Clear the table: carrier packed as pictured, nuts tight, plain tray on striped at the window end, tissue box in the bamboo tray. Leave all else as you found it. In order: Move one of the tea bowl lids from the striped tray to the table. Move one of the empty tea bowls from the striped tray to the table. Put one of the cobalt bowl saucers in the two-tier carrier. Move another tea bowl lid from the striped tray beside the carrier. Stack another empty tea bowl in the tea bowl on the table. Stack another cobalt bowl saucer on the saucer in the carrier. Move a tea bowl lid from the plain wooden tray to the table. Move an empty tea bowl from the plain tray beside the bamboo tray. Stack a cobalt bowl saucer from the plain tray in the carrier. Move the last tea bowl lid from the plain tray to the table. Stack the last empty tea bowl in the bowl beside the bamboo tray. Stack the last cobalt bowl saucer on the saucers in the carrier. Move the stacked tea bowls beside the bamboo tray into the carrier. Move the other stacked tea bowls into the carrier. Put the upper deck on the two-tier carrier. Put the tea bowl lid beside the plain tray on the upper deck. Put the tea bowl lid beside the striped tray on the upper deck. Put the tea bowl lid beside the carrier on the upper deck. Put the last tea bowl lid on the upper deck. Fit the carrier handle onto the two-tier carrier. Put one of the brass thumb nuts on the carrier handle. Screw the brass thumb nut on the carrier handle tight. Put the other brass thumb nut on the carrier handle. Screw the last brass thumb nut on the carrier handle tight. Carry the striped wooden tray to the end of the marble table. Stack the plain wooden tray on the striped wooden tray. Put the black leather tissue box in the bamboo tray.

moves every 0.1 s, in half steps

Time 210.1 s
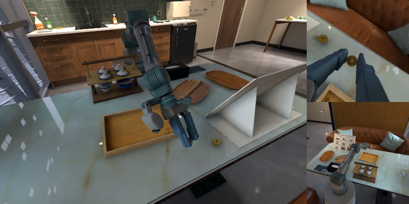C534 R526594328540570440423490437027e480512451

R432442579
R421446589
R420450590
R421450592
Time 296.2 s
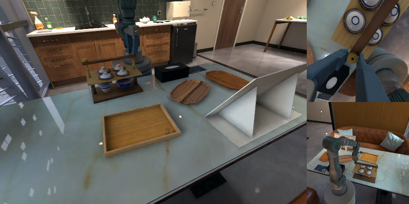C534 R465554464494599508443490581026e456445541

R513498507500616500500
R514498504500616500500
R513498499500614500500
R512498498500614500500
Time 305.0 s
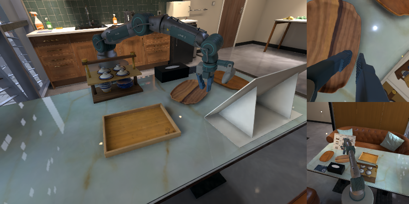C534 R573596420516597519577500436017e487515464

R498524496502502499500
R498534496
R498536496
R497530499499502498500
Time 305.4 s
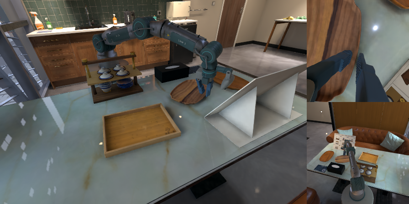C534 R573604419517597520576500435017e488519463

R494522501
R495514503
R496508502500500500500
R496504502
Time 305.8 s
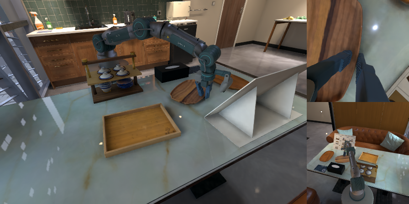C534 R572607420517597519576500435017e488520463

R496500502500500500483
hold
hold
hold
hold
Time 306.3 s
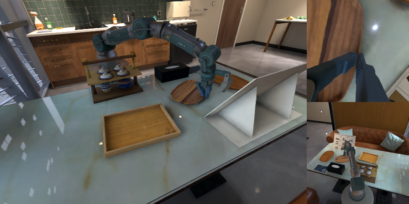C534 R573607420517597519576500434004e488520463

hold
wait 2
R493490504
R491476505
R490450508501500502500
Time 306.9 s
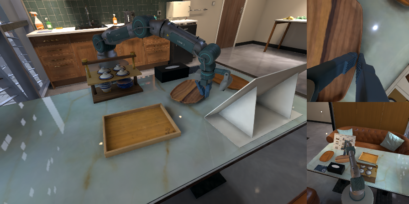C534 R572604420517597520576500434004e487517463

R485432510
R479426516504500503500
R476428518505500504500
R476428518
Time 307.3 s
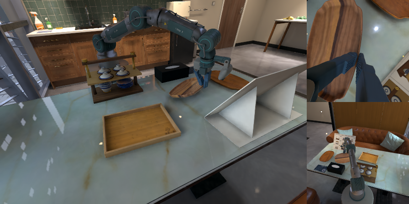C534 R568589423515596522575503434004e484507466

R479426516503498505500
R476422506
R467426493502496504500
R437432478504492503500
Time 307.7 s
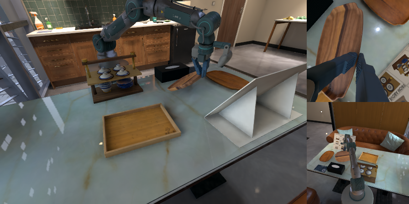C534 R562574423512597523577505436004e481499467

R409440464505490504500
R391444455505488504500
R388448455504486507500
R388448455504486507500
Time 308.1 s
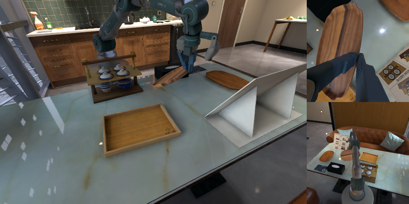C534 R540563414507596526582509444004e469488464

R388448455504486507500
R385448454504486507500
R385450454504486507500
R388450455504486507500
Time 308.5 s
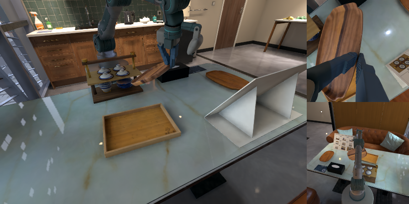C534 R516552404502596529587513453004e458481461

R388448455502484508500
R388448455502484508500
R388450455501486506500
R387458457501486506500
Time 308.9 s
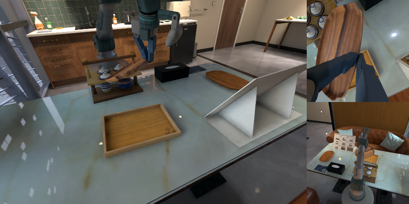C534 R492542394495595530591516463004e448478458

R386466460502486508500
R386478463502486508500
R384490468502486508500
R383502474502486508500
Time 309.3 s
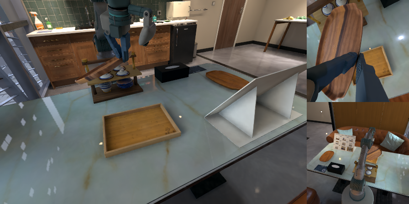C534 R467539386488595530594520473004e439476455

R383514475500484509500
R383526478500484509500
R381536483500484509500
R380542486500486509500
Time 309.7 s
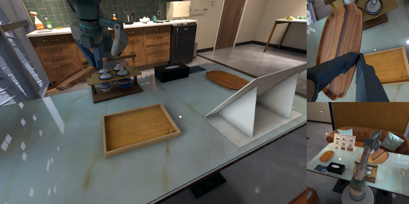C534 R441546382481594529595525484004e430474454

R380544486500486509500
R379546484500484509500
R379546484500484509500
R379546484498484508500
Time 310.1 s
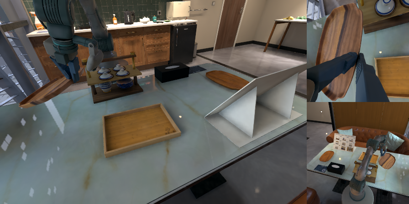C534 R416556379473592528595529494004e421473453

R380546486498484508500
R380546486499484510500
R381546483499484510500
R381546483498486508500
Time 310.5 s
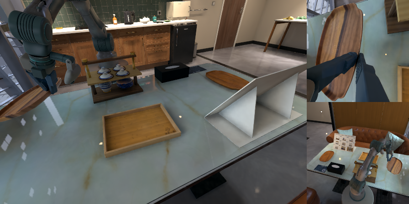C534 R390567375466591524594533505004e412475450

R379546484498486508500
R379546484498484508500
R381546483499484510500
R381546483499484510500
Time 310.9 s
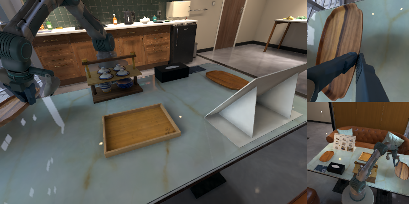C534 R364577372460589520591538515004e402479446

R381546483498484508500
R380546482498484508500
R380546482496484509500
R381548483496484509500
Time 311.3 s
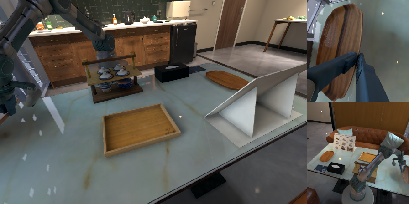C534 R339588368454588514587542525004e391486442

R387546485498486508500
R414548488497488506500
R445550492497492504500
R476540497500496496500
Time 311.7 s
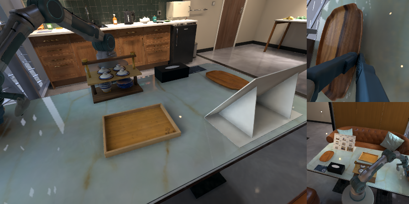C534 R322599366452587511585543531004e382495439

R495532498505498484500
R501516502510500472500
R505508504513500461500
R506510503513500458500
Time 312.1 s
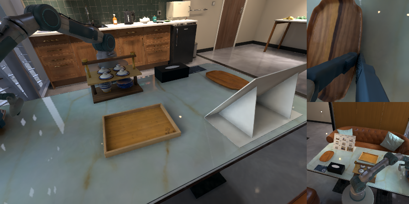C534 R323602367473595517592520533004e376503437

R506518503514500463500
R506520503511500471500
R505516504507500480510
R503508505
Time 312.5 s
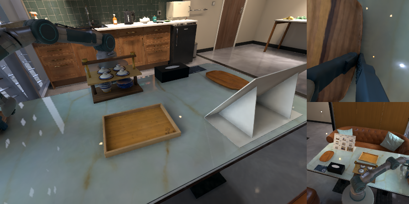C534 R324607367491597524594500534003e369516434

hold
R502500504
hold
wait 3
R505484504
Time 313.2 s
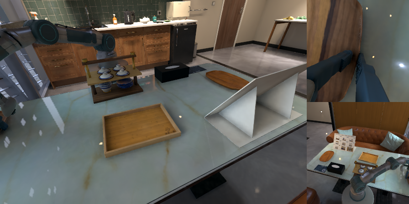C534 R324607367491597524594500534016e369517434

R508468507
R523448512500494500500
R543442520500486500500
R576454529500476500500
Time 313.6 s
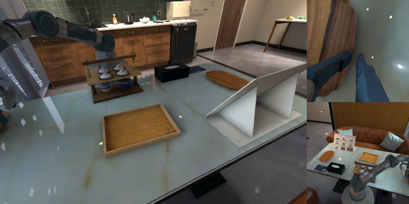C534 R329598369490597524592500539016e372506436

R604472539500468500500
R616482544500464500500
R616482545499464498500
R615484546501464497500
